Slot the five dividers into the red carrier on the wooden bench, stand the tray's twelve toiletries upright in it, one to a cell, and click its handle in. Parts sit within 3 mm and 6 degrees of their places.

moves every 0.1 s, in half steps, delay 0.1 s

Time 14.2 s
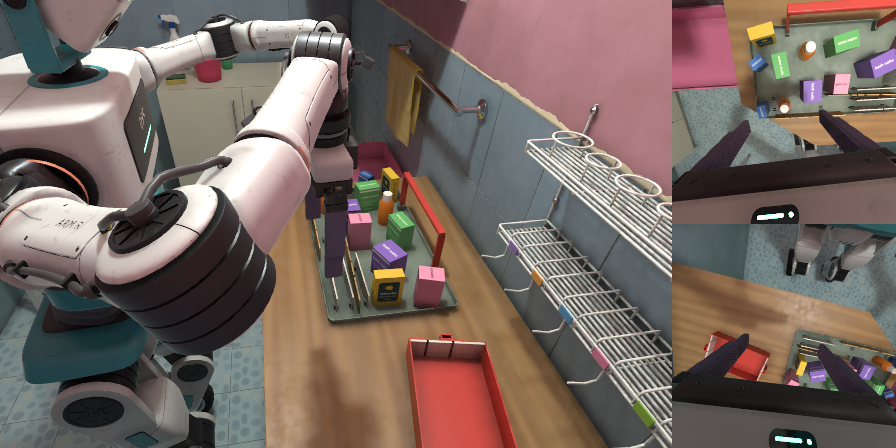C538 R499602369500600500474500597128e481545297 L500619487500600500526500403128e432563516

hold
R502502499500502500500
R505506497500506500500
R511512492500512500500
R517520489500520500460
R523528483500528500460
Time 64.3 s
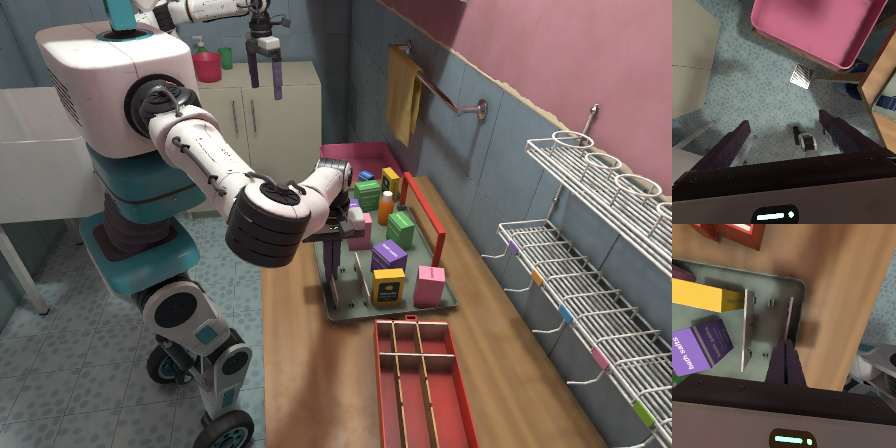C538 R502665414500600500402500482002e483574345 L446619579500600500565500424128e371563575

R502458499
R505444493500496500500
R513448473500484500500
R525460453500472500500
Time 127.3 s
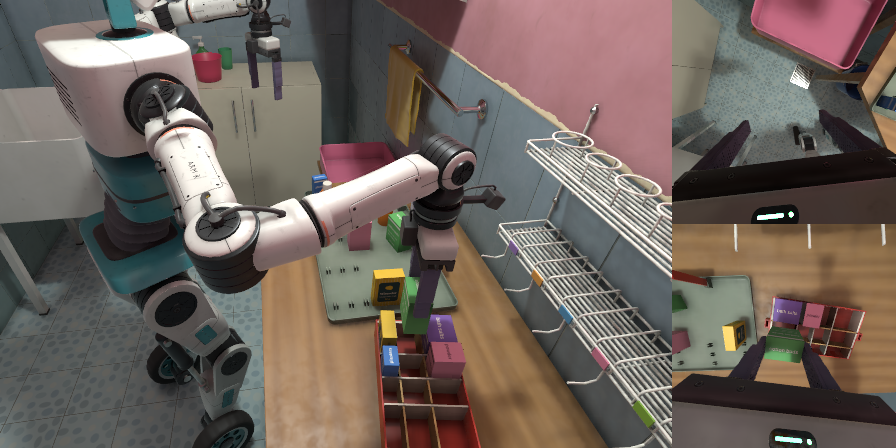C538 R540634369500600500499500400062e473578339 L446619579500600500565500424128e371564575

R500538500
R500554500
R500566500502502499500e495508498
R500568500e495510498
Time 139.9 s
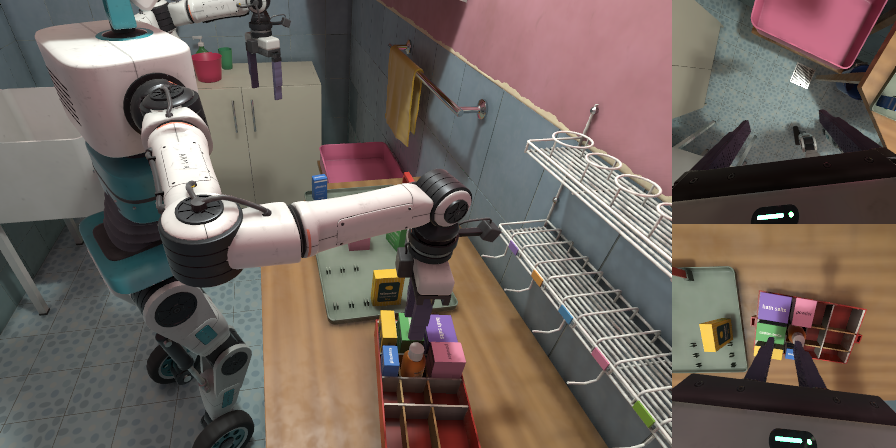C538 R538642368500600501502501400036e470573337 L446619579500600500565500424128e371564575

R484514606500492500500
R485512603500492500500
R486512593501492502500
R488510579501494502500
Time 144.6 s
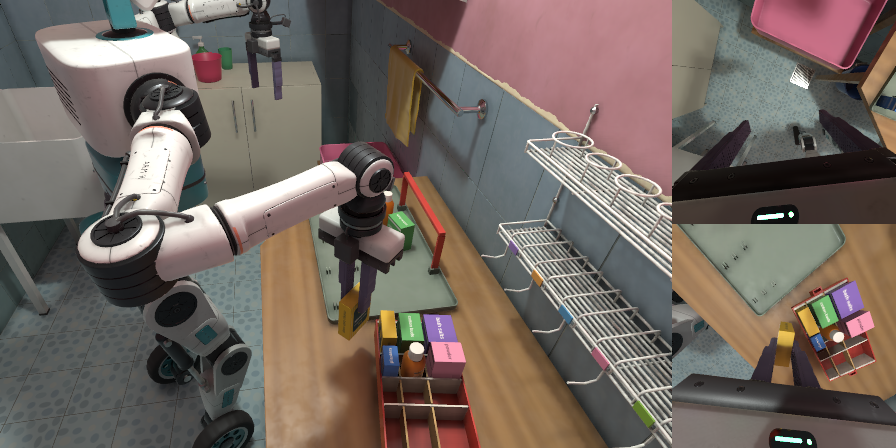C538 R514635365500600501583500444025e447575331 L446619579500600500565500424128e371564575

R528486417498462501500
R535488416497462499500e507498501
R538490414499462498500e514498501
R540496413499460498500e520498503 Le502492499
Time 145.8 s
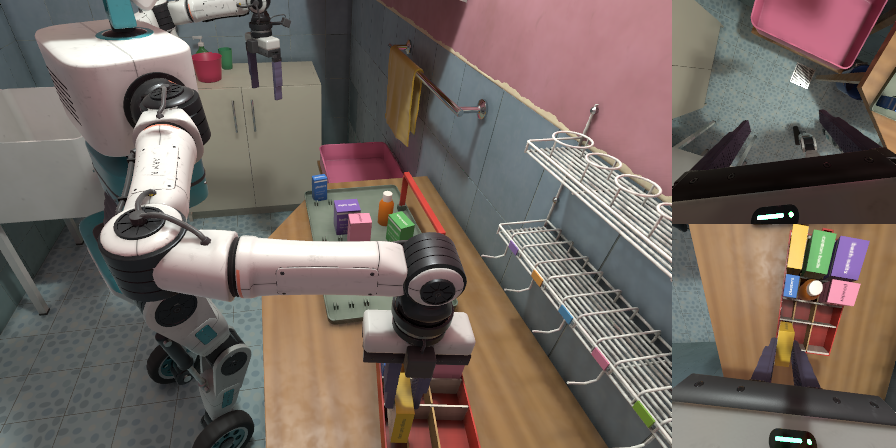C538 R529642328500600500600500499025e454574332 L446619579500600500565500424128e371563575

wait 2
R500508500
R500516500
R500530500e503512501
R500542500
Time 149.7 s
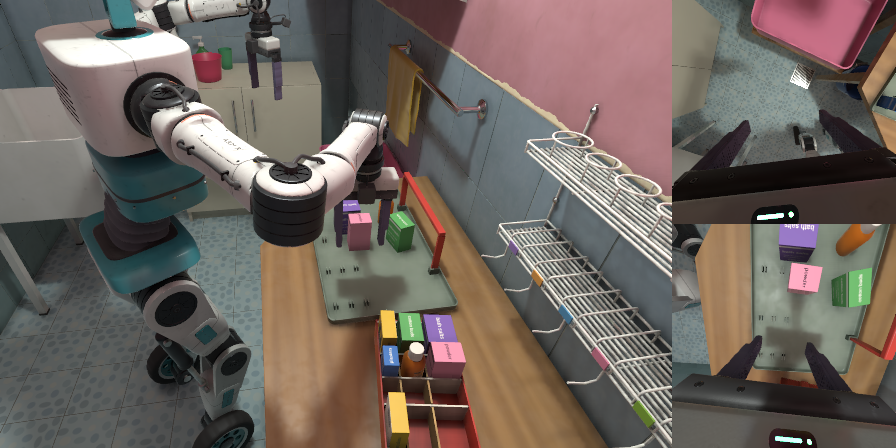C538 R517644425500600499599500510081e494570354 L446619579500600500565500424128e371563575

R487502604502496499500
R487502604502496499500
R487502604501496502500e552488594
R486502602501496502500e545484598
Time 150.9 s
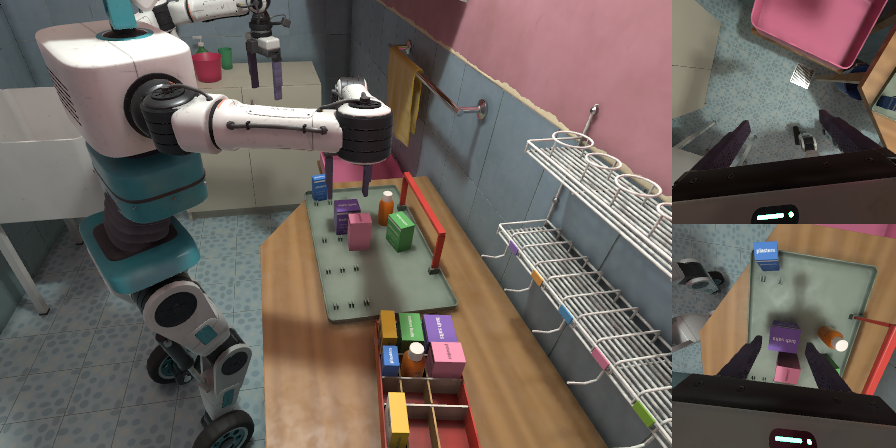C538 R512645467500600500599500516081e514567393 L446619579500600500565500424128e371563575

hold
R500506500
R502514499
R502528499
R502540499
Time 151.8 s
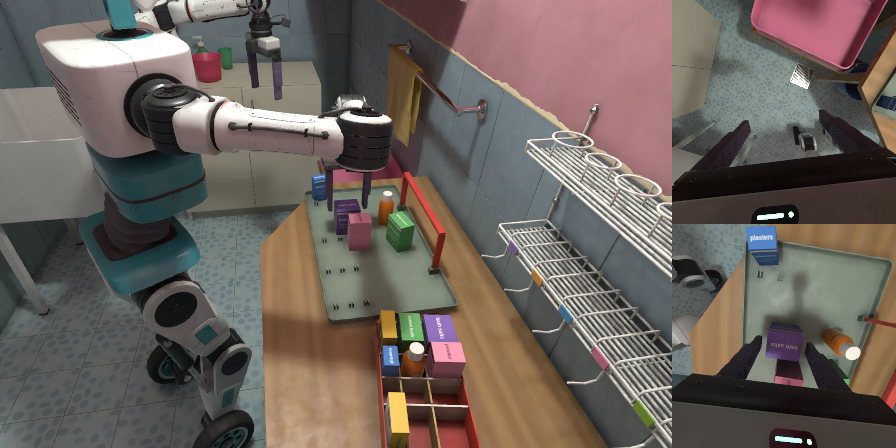C538 R512656467500600500599500516081e514571394 L446619579500600500565500424128e371563575

hold
hold
R500500500500500500477
hold
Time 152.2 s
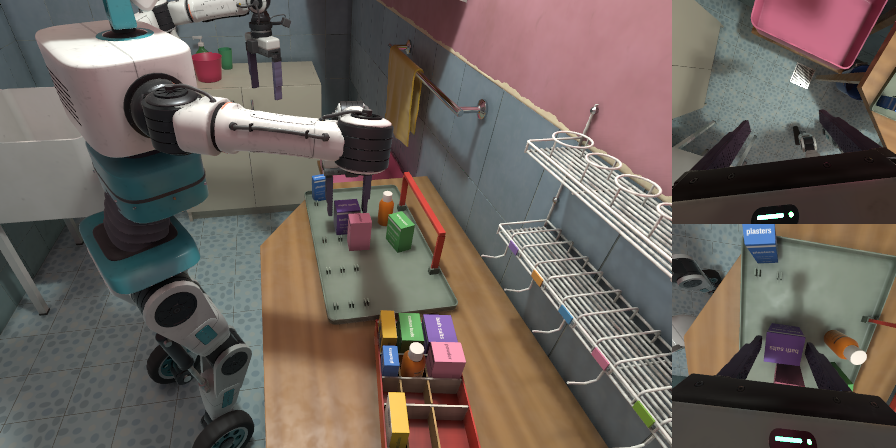C538 R512658467500600500599500516081e514572394 L446619579500600500565500424128e371563575

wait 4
R500500500500500500494
hold
hold
R500490500
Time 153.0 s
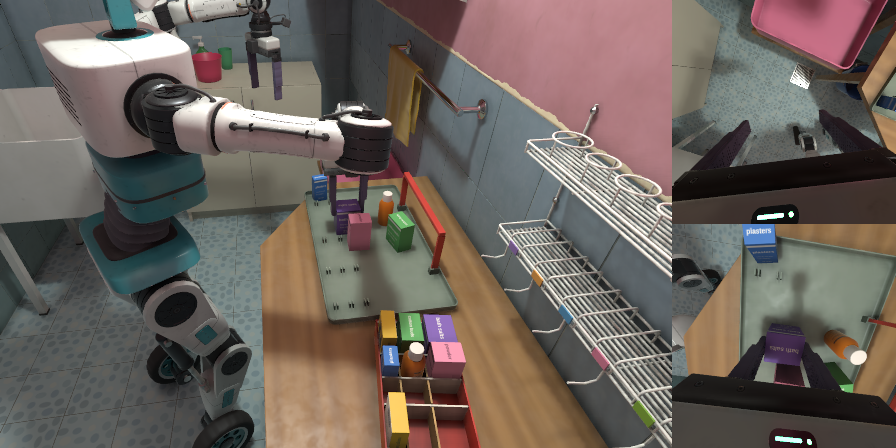C538 R512658467500600500599500516063e514572394 L446619579500600500565500424128e371563575

R500476500
R501452502
R500432500
R501414493500502500500
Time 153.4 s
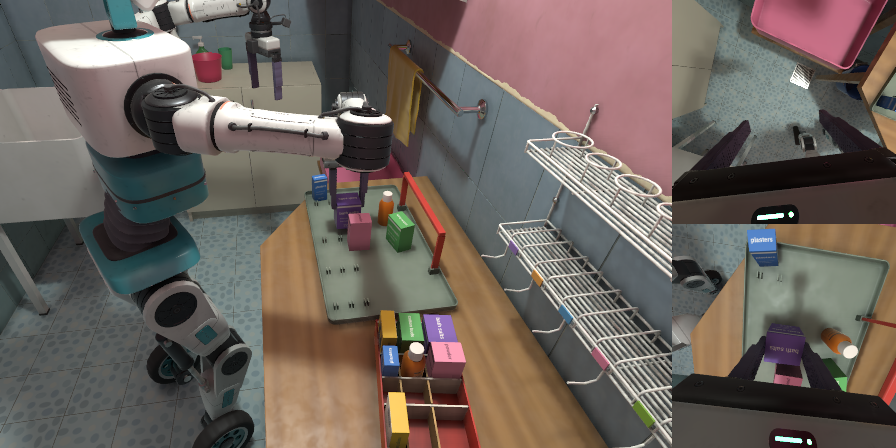C538 R512649467500600500599500516063e514569393 L446619579500600500565500424128e371563575

R506402481500506500500e493462474
R513410457500516500500e486466453
R521426432498526501500e480476436
R525448414498532501500
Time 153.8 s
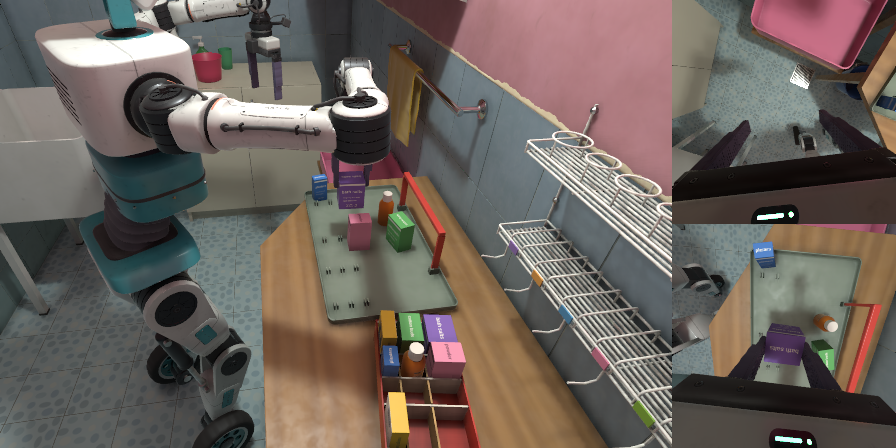C538 R514630458500600500600500505063e511562383 L446619579500600500565500424128e371563575

R528466404500534500500
R531480397500536500500
R533490396498538501500
R530498395498538501500
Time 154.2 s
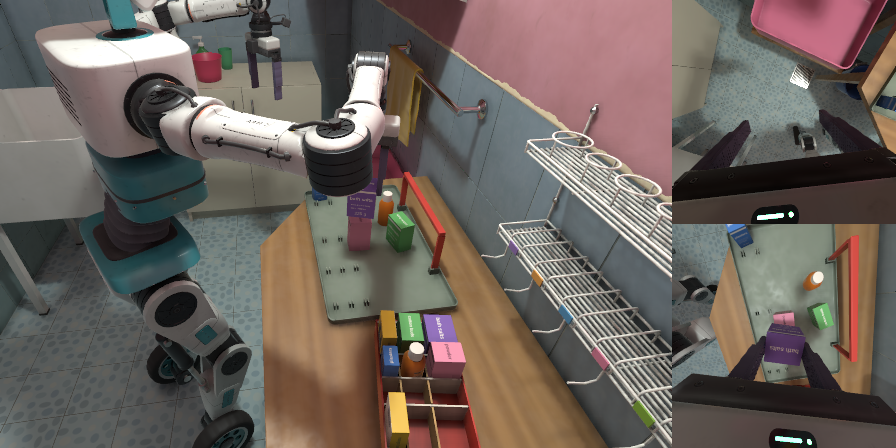C538 R521625437500600501598500478063e502565364 L446619579500600500565500424128e371563575

R530500395497538499500
R530500395499538498500
R530500395500538500500
R530502395498536501500
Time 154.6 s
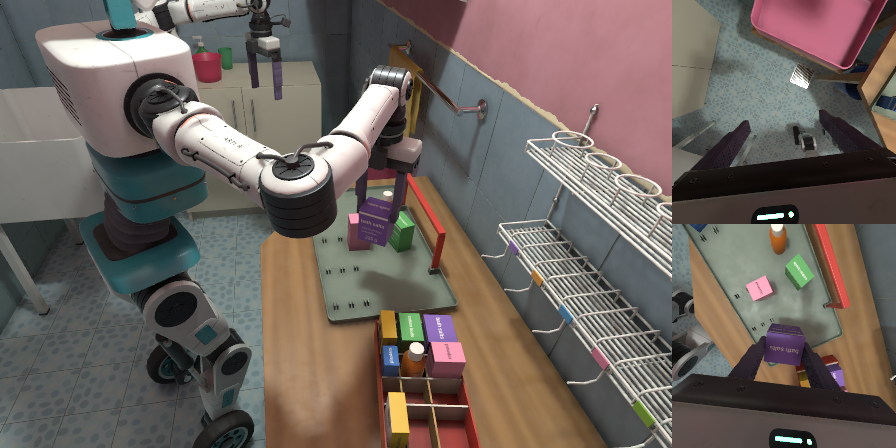C538 R527625414500600501587500451063e489570350 L446619579500600500565500424128e371563575

R531502397498536501500
R531500397499538498500e455522470
R532500395499538498500
R530500395500536500500
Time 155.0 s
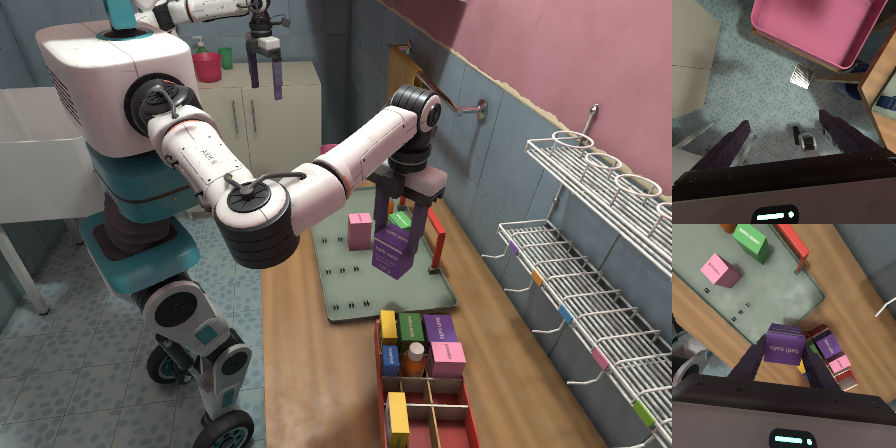C538 R534626391500600501570500429063e479574342 L446619579500600500565500424128e371563575

R530502395498536501500
R531500397497538499500
R531500397497538499500e485508492
R531502397499538498500e491510496
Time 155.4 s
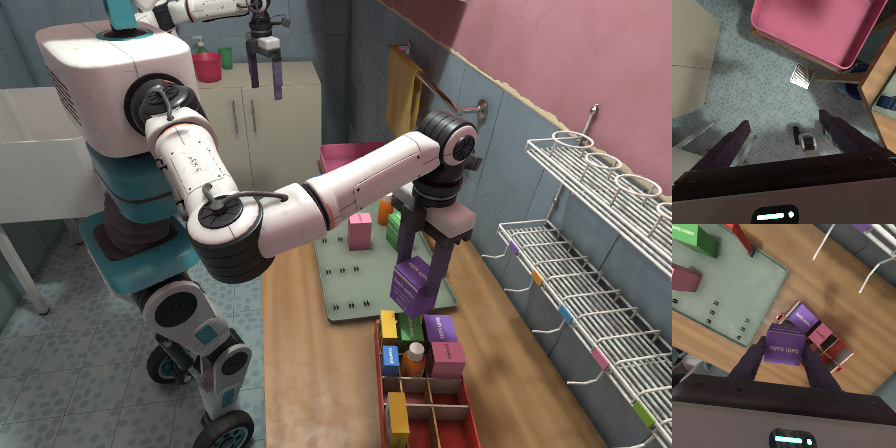C538 R541626368500600500547501412063e474575339 L446619579500600500565500424128e371563575

R531504397499538498500
R533508396497536499500
R531514397497536499500
R532524402497536499500
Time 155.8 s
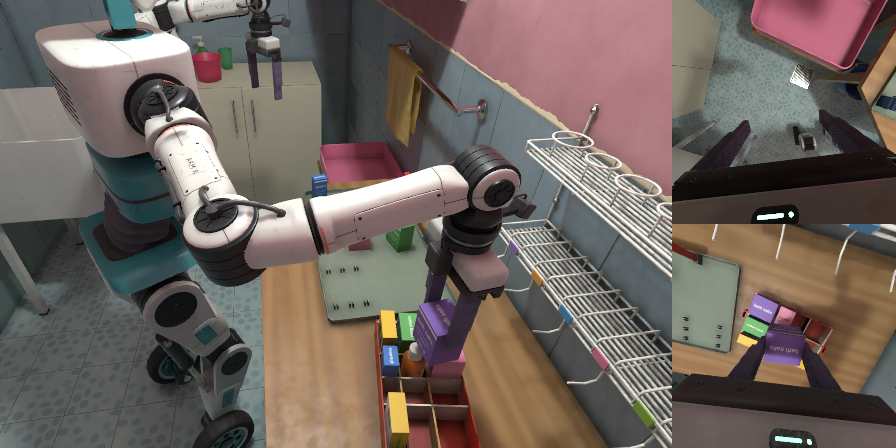C538 R547628345499600501521501402063e474575339 L446619579500600500565500424128e371563575

R530538407499534498500
R525550428499526498500e523500513
R518558449497518499500e516504512
R513550473496510497500
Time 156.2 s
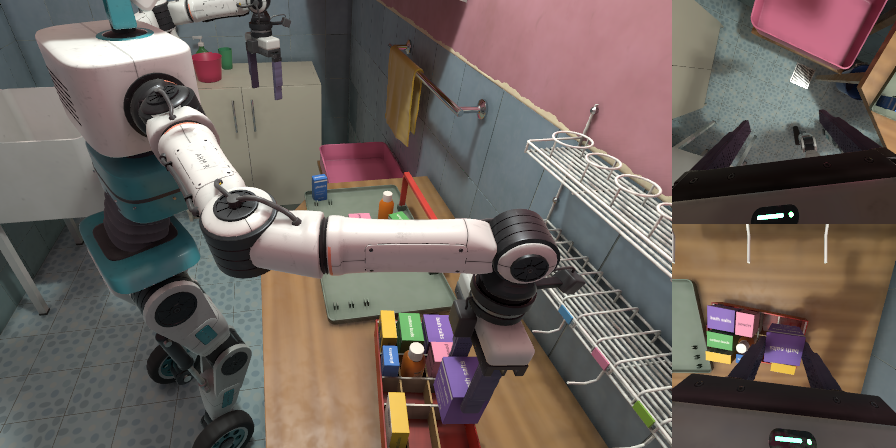C538 R552639329499600501500501400063e478574342 L446619579500600500565500424128e371563575

R506536490
R504518498
R503506501
hold
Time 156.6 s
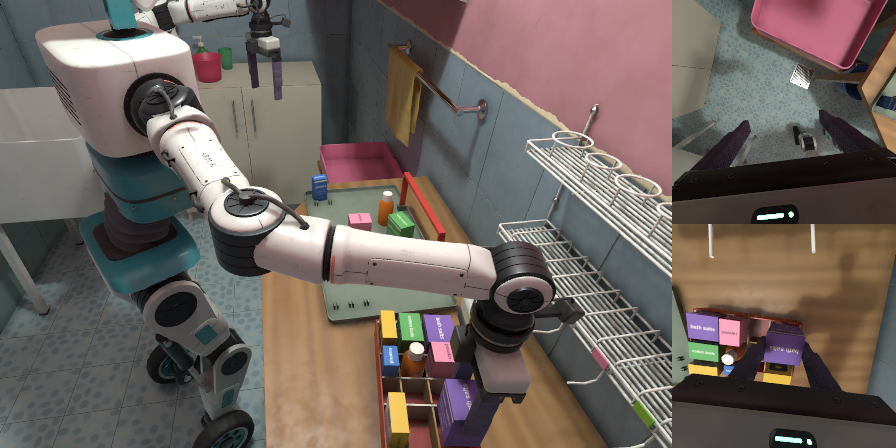C538 R553645327500600500498500400063e479574342 L446619579500600500565500424128e371563575

hold
hold
R499504503
R499514503
R499530503
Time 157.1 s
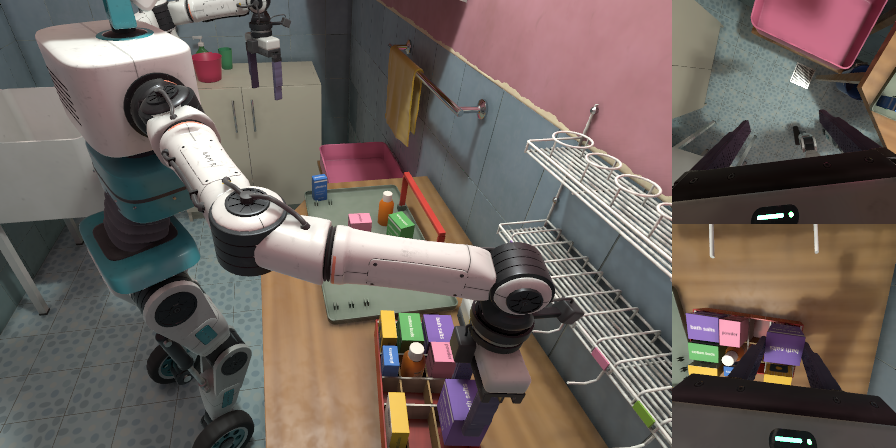C538 R553646328500600500499500400063e479574342 L446619579500600500565500424128e371563575

R501544502
R502546499
R499540498
R499528498
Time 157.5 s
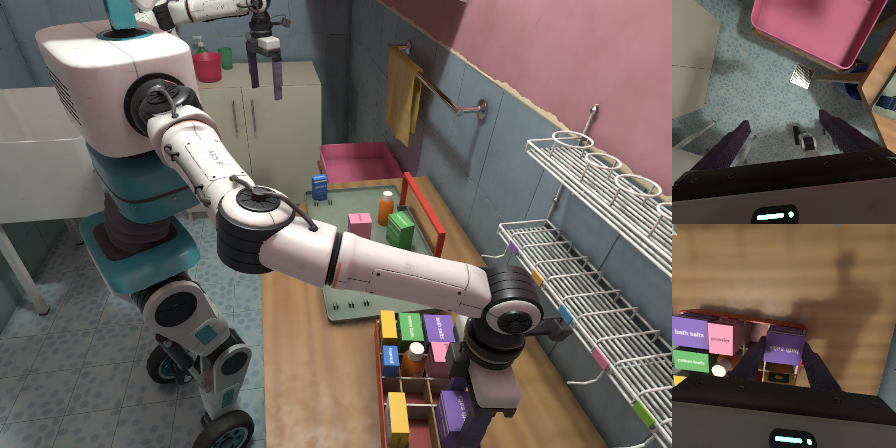C538 R553656328500600500499500400063e480574343 L446619579500600500565500424128e371563575

R500518500500500500512
hold
hold
hold
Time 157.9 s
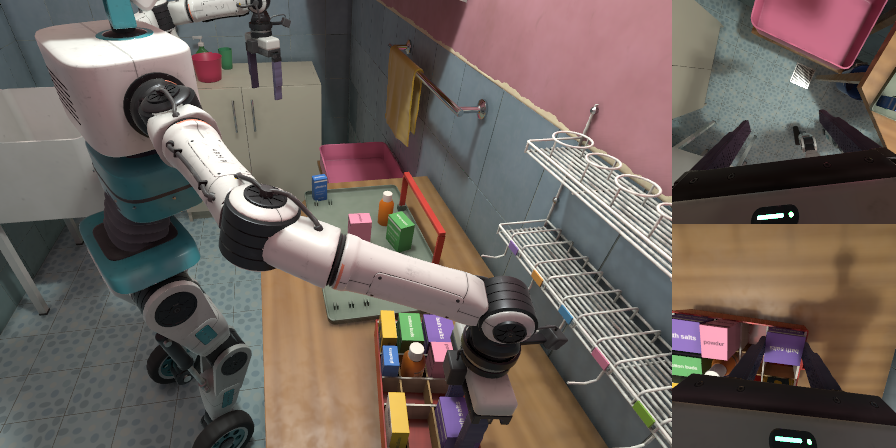C538 R553658328500600500499500400075e481574344 L446619579500600500565500424128e371563575

hold
R500500500
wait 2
R500490500
R500478500
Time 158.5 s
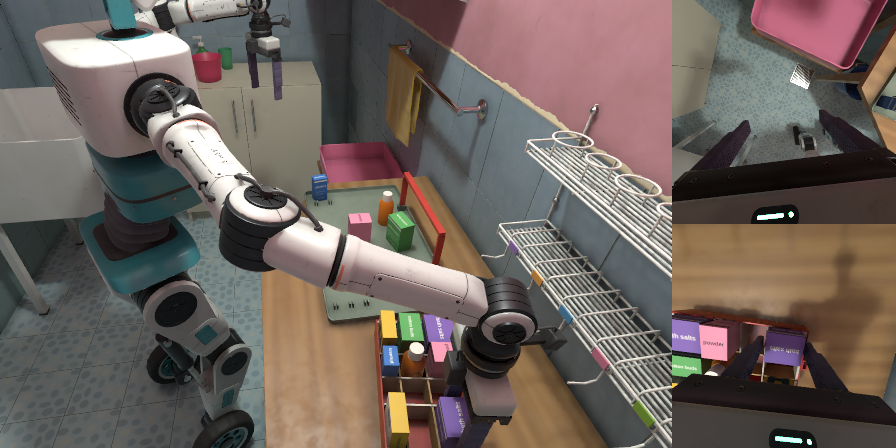C538 R553657328500600500499500400075e481574343 L446619579500600500565500424128e371563575

R498460501
R498444505500500500506e489506492
R497446533500496500500
R496458565500494500500
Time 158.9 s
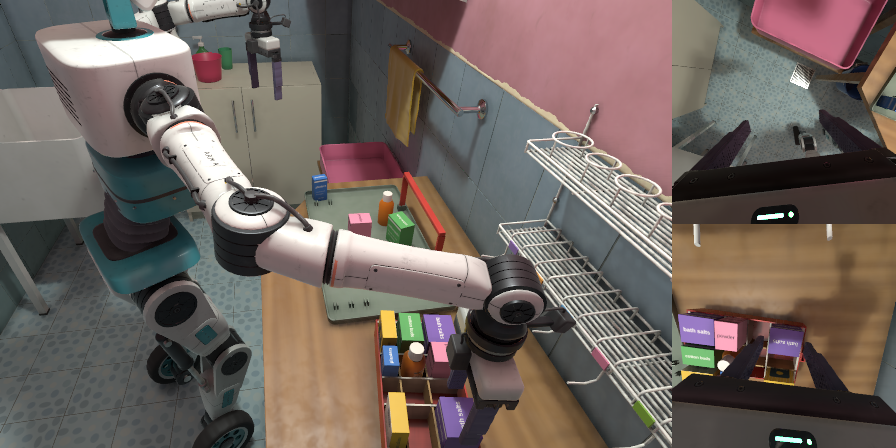C538 R553647331501600500500500400075e478575342 L446619579500600500565500424128e371563575

R495476589500492500500
R494492600501490502500
R493500606501488502500
R493502606501490502500
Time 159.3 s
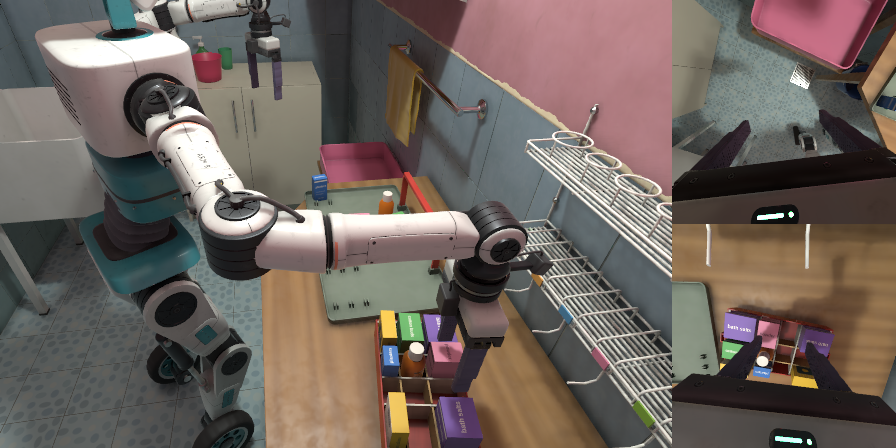C538 R552644351501600499507499400081e477574341 L446619579500600500565500424128e371563575

R493502606501490502500
R494500608503490501500e525500516
R493500606503490501500
R495500605502490499500
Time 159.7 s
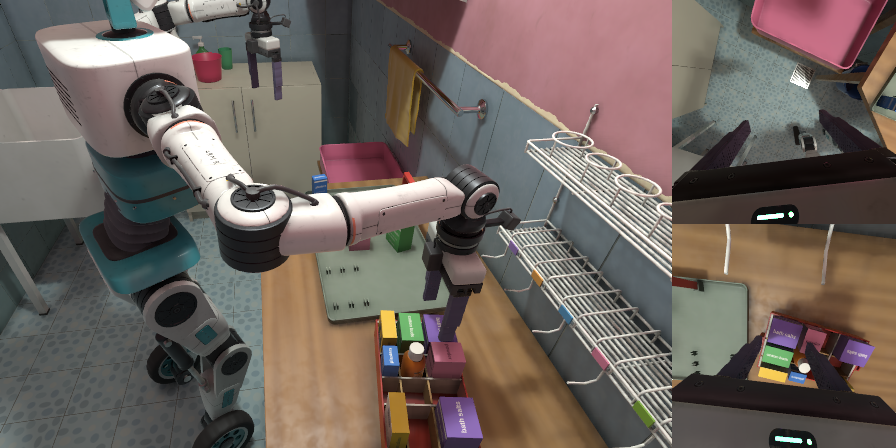C538 R550644375500600500514500401081e482574344 L446619579500600500565500424128e371563575

R493502606500490500500
R493500606501488502500
R495500605503488501500
R495500605502490499500
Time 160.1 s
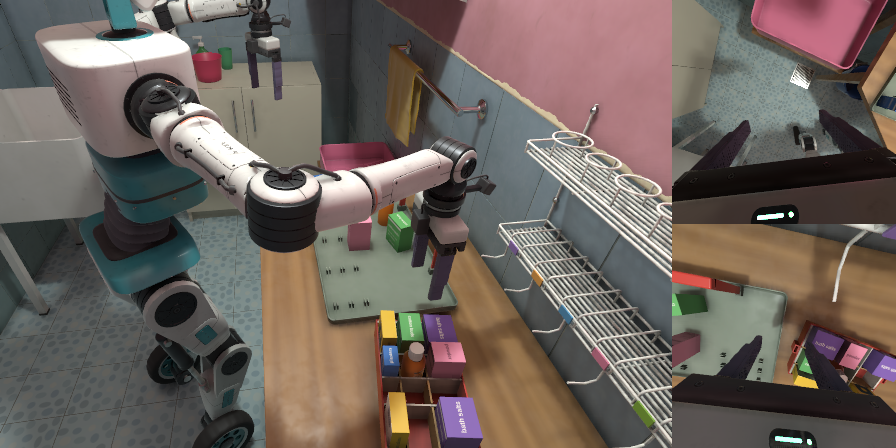C538 R549644398500600500522500403081e491571351 L446619579500600500565500424128e371563575

R493500606500490500500
R493500606501490502500
R495502605503490501500
R494502603502490499500e543482563
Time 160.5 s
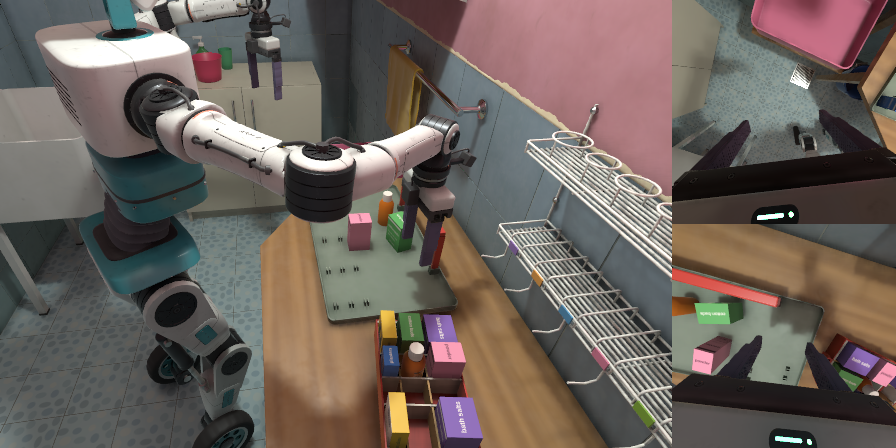C538 R548645421500600500530500404081e501568363 L446619579500600500565500424128e371563575

R494500603500490500500e543482572
R494500603500490500500e538482575
R495500593502490499500e529488568
R495498580502492499500e523492560
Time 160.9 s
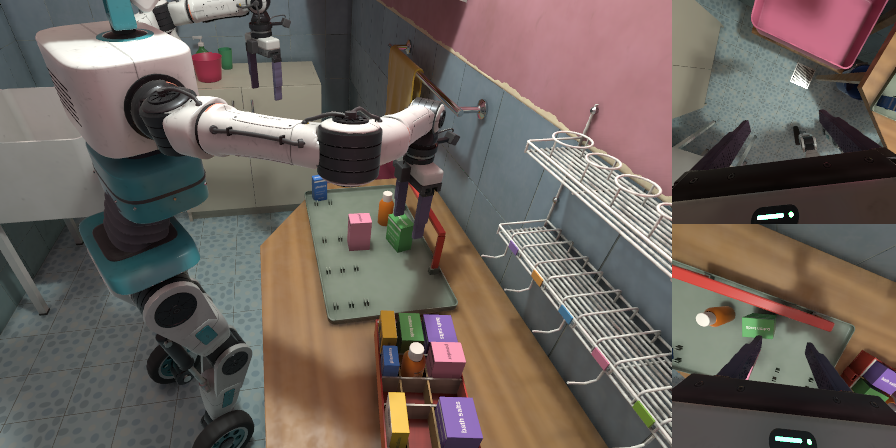C538 R546645442500600499537499407081e509564379 L446619579500600500565500424128e371564575

R497498558502494499500e516498543
R498500539
R500502521
hold
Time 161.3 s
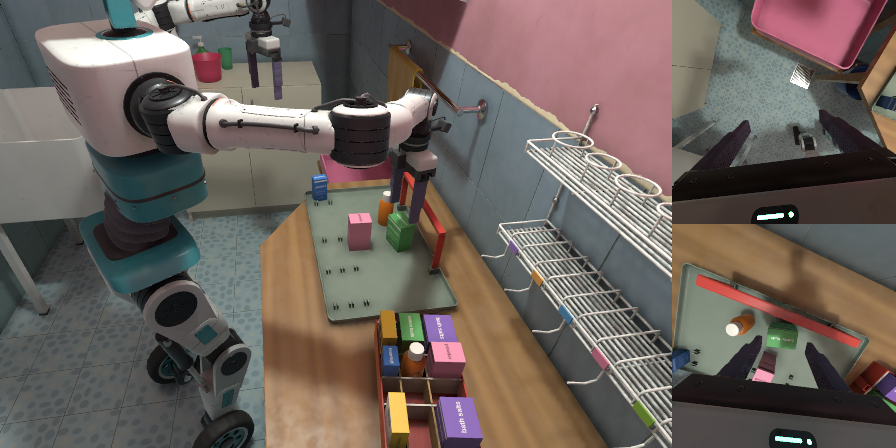C538 R546645452500600500539500408081e512564386 L446619579500600500565500424128e371563575

hold
hold
hold
R498506501
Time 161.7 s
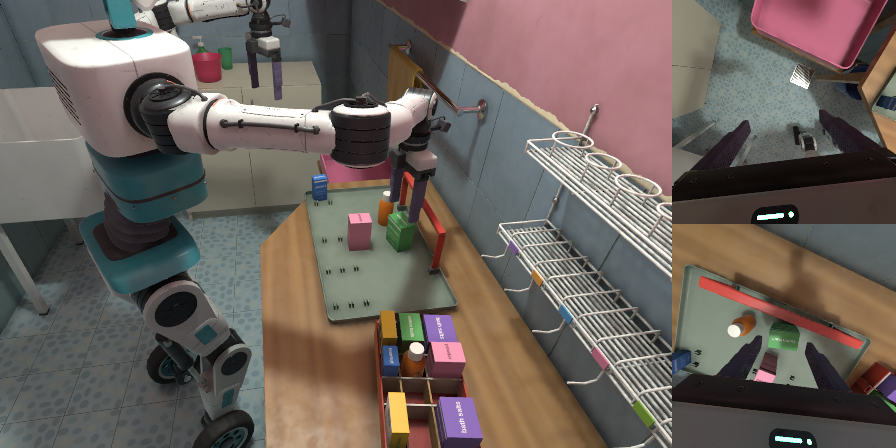C538 R546645452500600500539500408081e512564386 L446619579500600500565500424128e371563575

R498514501500498500500
R499528498
R499538498
R500542500
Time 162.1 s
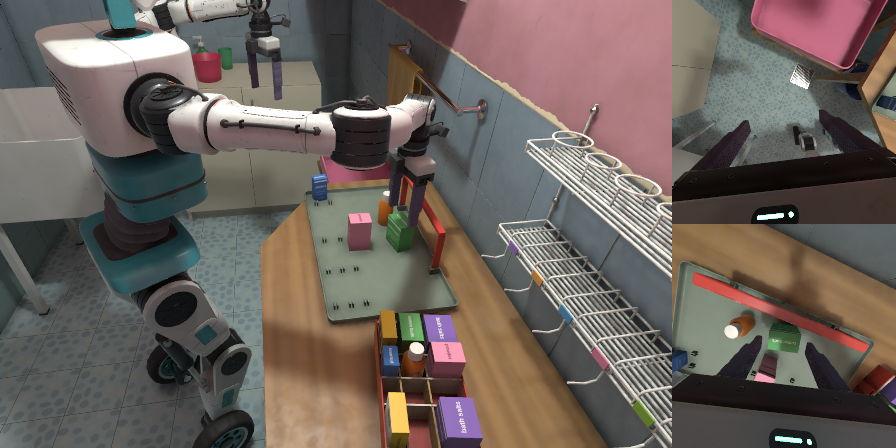C538 R546650452500600500540500408081e512566387 L446619579500600500565500424128e371563575

R500542500
R500530500
R500518500
R500508500
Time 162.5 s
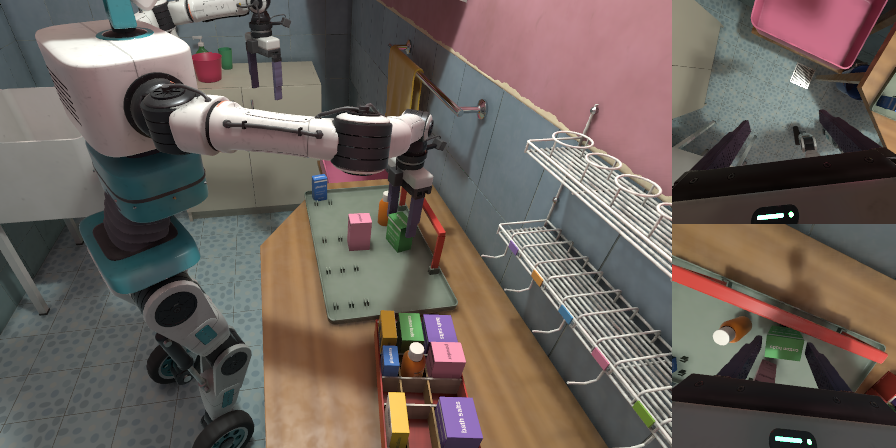C538 R546657452500600500540500408081e513568388 L446619579500600500565500424128e371563575

hold
hold
R500500500500500500478
hold
hold
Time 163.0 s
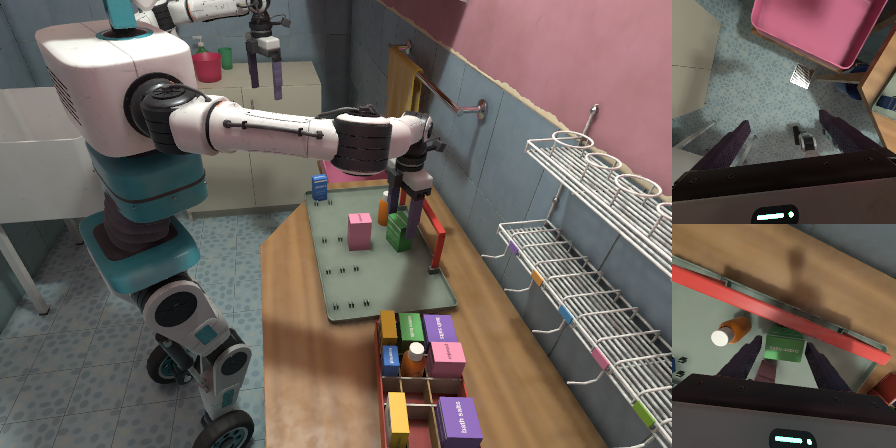C538 R546657452500600500540500408075e513568388 L446619579500600500565500424128e371563575

hold
hold
hold
R500490500
R500478500
